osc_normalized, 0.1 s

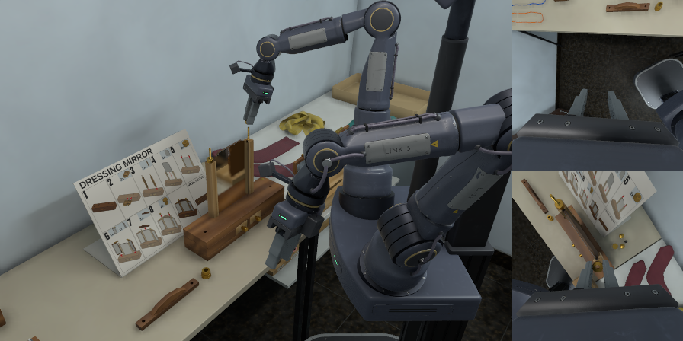R 406 -320 349, 28 9 -96, 34 -94 1, 19. L 347 322 375, 32 13 -94, -58 -76 -30, 38. Base. Camera 398 975 983, -1 -84 -54, -100 1 0

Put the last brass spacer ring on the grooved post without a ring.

[-0.001, -0.002, -0.008, 0.000, 0.000, 0.000, 1.00, 0.001, -0.003, 0.000, 0.000, 0.000, 0.000, 0.30, 0.000, 0.000, 0.000]
